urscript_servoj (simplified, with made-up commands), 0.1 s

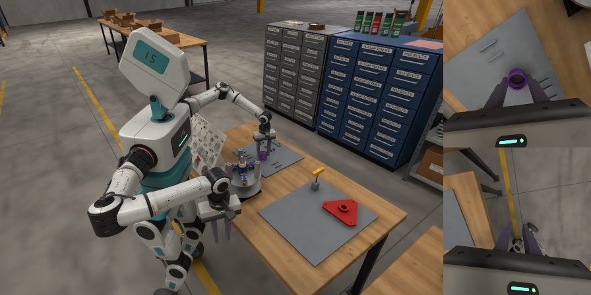R joints 129 66 -122 114 -75 89 -77, 399 -328 1028, 0 0 -100, -86 -50 0, 30. L joints 97 68 -122 85 -85 65 -49, 450 472 827, 0 1 -100, -90 -43 0, 52. Torso joints 384. Base. Camera 579 -878 1789, -24 80 -56, 97 25 -5
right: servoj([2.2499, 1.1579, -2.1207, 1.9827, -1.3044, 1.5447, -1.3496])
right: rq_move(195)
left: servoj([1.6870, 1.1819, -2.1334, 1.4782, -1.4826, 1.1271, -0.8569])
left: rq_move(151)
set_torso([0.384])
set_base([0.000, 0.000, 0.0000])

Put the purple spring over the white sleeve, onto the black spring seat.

right: servoj([2.2506, 1.1594, -2.1208, 1.9840, -1.3049, 1.5450, -1.3497])
left: servoj([1.7052, 1.1926, -2.1275, 1.4918, -1.4865, 1.1484, -0.8534])
left: rq_move(174)
set_base([0.000, 0.000, 0.0001])
